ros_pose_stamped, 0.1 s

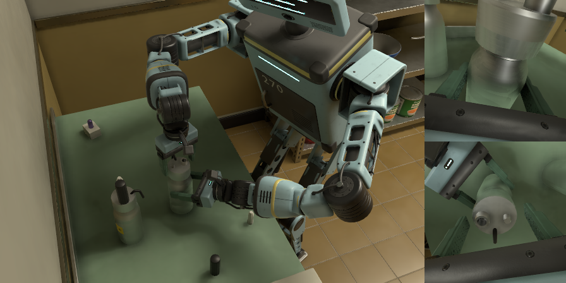R 536 -9 202, 1 0 -100, 100 -2 1, 85. L 536 -9 105, 50 -84 -21, -86 -51 0, 75. Base. Camera 988 685 1096, -46 -55 -70, -77 64 0
right_pose: {position: {x: 0.5362, y: -0.0085, z: 0.2018}, orientation: {x: 0.715, y: 0.699, z: 0.001, w: 0.004}}
right_gripper: {position: 0.0850}
left_pose: {position: {x: 0.5358, y: -0.0091, z: 0.1054}, orientation: {x: 0.677, y: -0.383, z: 0.547, w: 0.309}}
left_gripper: {position: 0.0750}
base: {forward: 0.0000, left: 0.0000, turn_left: 0.000}

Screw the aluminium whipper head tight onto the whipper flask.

right_pose: {position: {x: 0.5362, y: -0.0086, z: 0.2198}, orientation: {x: 0.590, y: 0.808, z: 0.002, w: 0.004}}
left_pose: {position: {x: 0.5349, y: -0.0087, z: 0.1008}, orientation: {x: 0.681, y: -0.383, z: 0.542, w: 0.310}}
left_gripper: {position: 0.0628}
base: {forward: -0.0002, left: 0.0002, turn_left: 0.000}
